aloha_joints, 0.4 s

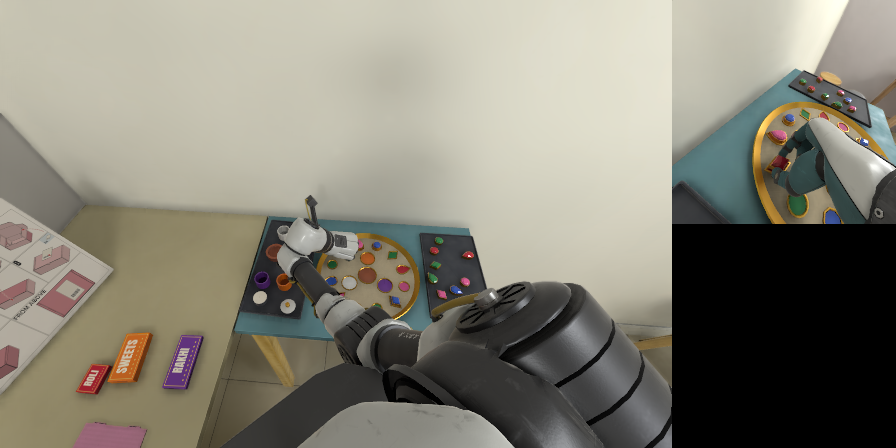R joints 20 1 58 -40 -85 134, 465 -369 809, 29 -18 -94, -53 -85 0, 8, tips 15 31 124, 16 62 125, 7 45 63, -11 42 56, -22 42 51. Torso joints 449. Base. Head -36 50. Camera 54 -48 1547, 52 -37 -77, -58 -81 0
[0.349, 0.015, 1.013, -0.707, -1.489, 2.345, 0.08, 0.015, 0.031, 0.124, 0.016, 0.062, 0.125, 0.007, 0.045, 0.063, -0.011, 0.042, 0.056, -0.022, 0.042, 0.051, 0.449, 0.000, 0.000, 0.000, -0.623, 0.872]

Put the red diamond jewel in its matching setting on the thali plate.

[0.365, 0.016, 0.959, -0.702, -1.477, 2.387, 0.00, 0.016, 0.042, 0.120, 0.018, 0.050, 0.121, 0.007, 0.045, 0.063, -0.011, 0.043, 0.056, -0.021, 0.041, 0.051, 0.449, 0.000, 0.000, 0.000, -0.623, 0.872]
